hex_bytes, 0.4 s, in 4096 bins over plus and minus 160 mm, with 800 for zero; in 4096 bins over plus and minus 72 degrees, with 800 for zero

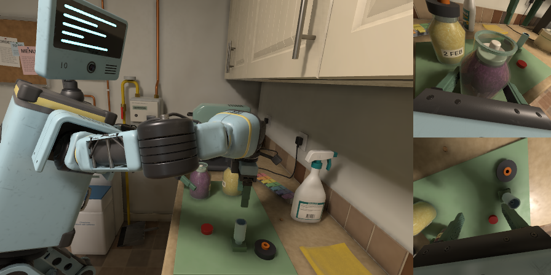R 134 342 582, -1 100 0, -4 0 -100, 84. L -3 411 777, 77 41 -48, -53 0 -85, 86. Base. Camera 478, 2 27 96, 100 -6 0

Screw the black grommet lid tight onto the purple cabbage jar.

A6CB379E78028008673BF8008008008008008004DE800800800
